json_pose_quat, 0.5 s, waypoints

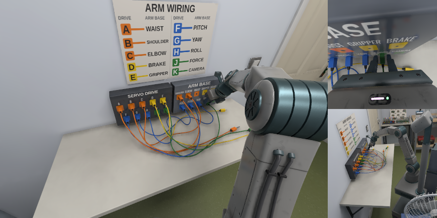R 661 -25 68, 53 26 -81, 44 -90 0, 26. Base. Head 6 36. Camera 11 159 464, 81 9 -58, 11 -99 0
{"arm": {"position": [0.661, -0.025, 0.068], "rotation": [0.071, -0.927, -0.216, -0.300], "gripper": 0.026}, "base": [0.000, 0.000, 0.000], "head": [0.107, 0.622]}

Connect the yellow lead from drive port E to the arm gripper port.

{"arm": {"position": [0.643, -0.047, 0.112], "rotation": [0.033, -0.952, -0.034, -0.301]}, "base": [0.000, 0.000, -0.001]}
